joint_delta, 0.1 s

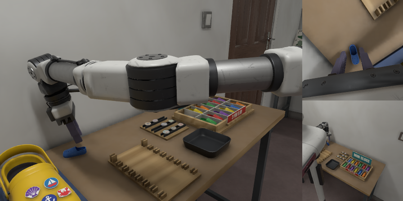R joints -35 87 89 52 -100 -97 120, 868 68 64, -19 -17 -97, -68 74 0, 34. Torso joints 622. Base. Camera 403 514 385, 40 -85 -33, -91 -41 -3

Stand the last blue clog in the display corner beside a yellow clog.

R497498500506503504501500 B500500500
